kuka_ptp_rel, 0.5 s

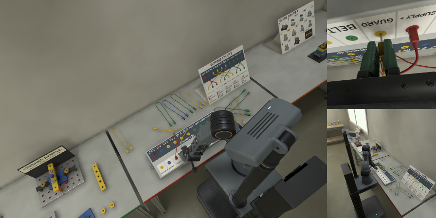R joints -56 26 138 -97 25 148, 322 245 83, 51 1 -86, -2 100 -1, 12. Torso joints 581. Base. Camera -132 478 1287, 55 -20 -81, -50 -85 -13

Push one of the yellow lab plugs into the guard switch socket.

PTP_REL {A1 -0.31, A2 1.32, A3 -0.39, A4 -0.97, A5 0.48, A6 1.56}
GRIP(0.0)
